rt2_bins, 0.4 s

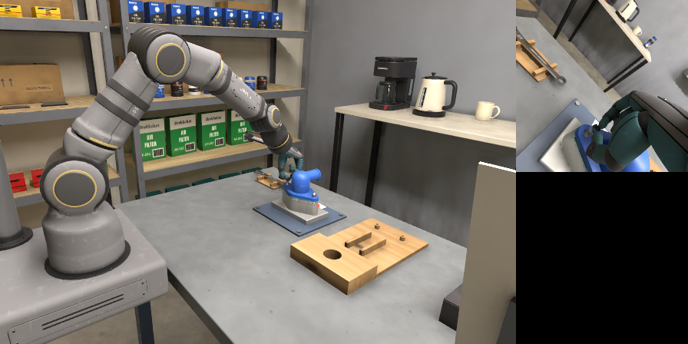R 596 27 906, 0 0 -100, 100 0 0, 2, tips 15 28 90, 15 48 92, 6 37 56. Base. Camera -43 -661 1266, 57 75 -34, 80 -60 2

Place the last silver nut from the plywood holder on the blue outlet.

0 128 128 124 128 128 129 255 128 128 128 128 128 128 128 128 128 128 128 128
